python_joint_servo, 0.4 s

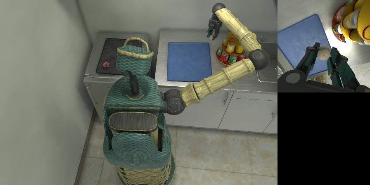R joints 151 62 32 100 -66 -86 64, 676 -513 250, 0 1 -100, -65 -76 -1, 32. Torso joints 655. Base. Camera -721 -163 1602, 54 10 -83, 7 -99 -8
arm.servo_j([2.630, 1.090, 0.561, 1.744, -1.149, -1.498, 1.110])
arm.gripper.move(0.032)
torso.move(0.655)
base.move(0.000, 0.000, 0.000)

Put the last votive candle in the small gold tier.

arm.servo_j([2.673, 1.155, 0.530, 1.598, -1.196, -1.586, 0.963])
arm.gripper.move(0.000)
